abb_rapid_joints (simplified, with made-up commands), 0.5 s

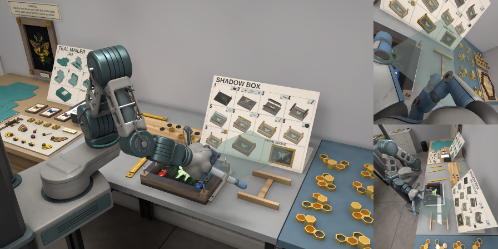R joints -8 110 27 132 -56 13 17, 437 -297 127, 80 -15 -59, -18 -98 0, 160, tips 0 -119 141, -23 0 98, 0 126 136, 3 0 147. Torso joints 576. Base. Camera -344 -940 846, 62 62 -48, 69 -72 -4
MoveAbsJ [-8.4,110.1,26.9,132.0,-56.2,13.2,16.8], v10, fine, tool0;
g_MoveTo 160.4;
Set_thumb [0.0,-119.3,140.8];
Set_index [-23.2,0.0,98.3];
Set_middle [0.0,125.9,135.8];
Set_ring [3.0,0.0,147.2];
Set_torso [575.5];
Set_base [0.0,0.0,0.0];

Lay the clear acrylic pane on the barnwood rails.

MoveAbsJ [-31.9,128.1,18.7,146.5,-50.0,-6.4,24.0], v200, fine, tool0;
Set_thumb [0.0,-119.3,140.4];
Set_index [-22.9,0.0,98.6];
Set_middle [0.0,121.7,139.8];
Set_ring [14.4,0.0,137.2];
